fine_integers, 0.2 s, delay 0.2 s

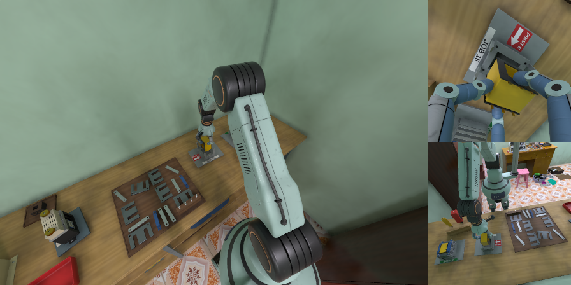R 542 -144 138, 4 1 -100, 100 -7 4, 37, tips 0 -18 143, 29 13 146, -28 13 147. Base. Camera 35 163 768, 55 -39 -73, -58 -82 0
54240,-14364,13808,22796,21294,600,3734,0,-1762,14324,2865,1334,14650,-2801,1277,14655,0,0,0

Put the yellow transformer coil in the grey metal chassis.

54269,-14453,11841,22768,21190,666,2232,0,-970,14025,68,426,13447,-1,471,13453,-2,-3,1
